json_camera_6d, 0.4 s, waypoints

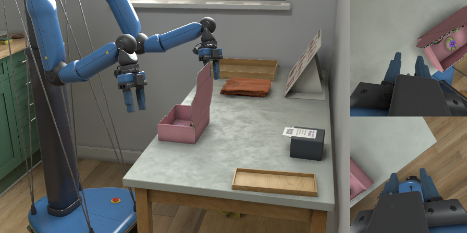R -136 -31 1670, 16 98 8, -67 16 -72, 45. L 162 -171 2044, 10 99 -3, -87 8 -48, 31. Base. Camera 1530, -3 -93 -37
{"right": {"position": [-0.136, -0.031, 1.670], "rotation": [0.725, -0.061, -0.686, -0.671, 0.164, -0.723], "gripper": 0.045}, "left": {"position": [0.162, -0.171, 2.044], "rotation": [0.473, -0.072, -0.878, -0.875, 0.079, -0.478], "gripper": 0.031}, "base": [0.000, 0.000, 0.000]}

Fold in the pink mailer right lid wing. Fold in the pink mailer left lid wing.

{"right": {"position": [-0.076, -0.035, 1.676], "rotation": [0.954, -0.105, -0.279, -0.231, 0.333, -0.914], "gripper": 0.040}, "left": {"position": [0.170, -0.173, 2.020], "rotation": [0.057, -0.182, -0.982, -0.994, -0.099, -0.040], "gripper": 0.031}, "base": [0.000, 0.000, 0.000]}
